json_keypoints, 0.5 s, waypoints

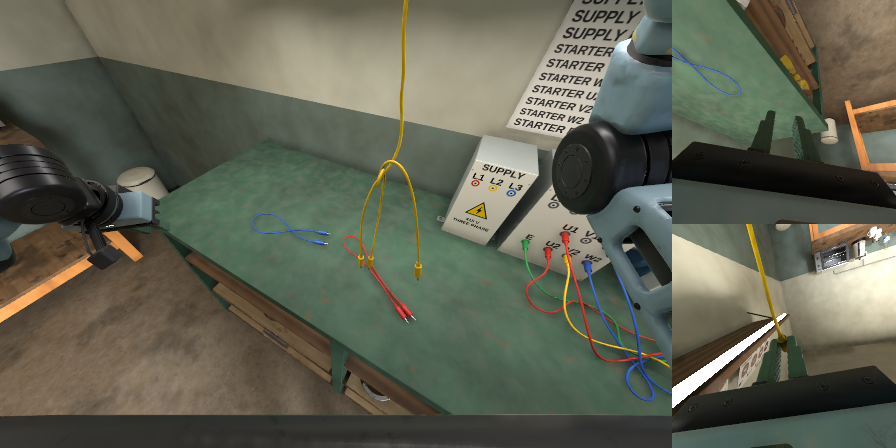R 505 -50 1488, 66 74 -14, -74 67 2, 10. L 499 378 1008, 49 9 -87, -21 98 -1, 25. Base. Head 0 46. Camera 179 0 1347, 70 0 -72, 0 -100 0
{"right": {"points": [426.1, -138.6, 1505.1, 516.5, -60.1, 1487.7, 493.9, -39.8, 1488.2]}, "left": {"points": [439.7, 366.2, 1111.9, 494.0, 399.8, 1007.7, 503.3, 355.4, 1008.2]}, "base": [0.0, 0.0, 0.000], "head": [0.000, 0.801]}

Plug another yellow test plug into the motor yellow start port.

{"right": {"points": [424.3, -141.0, 1522.7, 512.2, -59.5, 1511.2, 497.1, -45.7, 1511.5]}, "left": {"points": [439.9, 366.1, 1112.1, 494.1, 399.6, 1007.9, 503.4, 355.2, 1008.3]}}
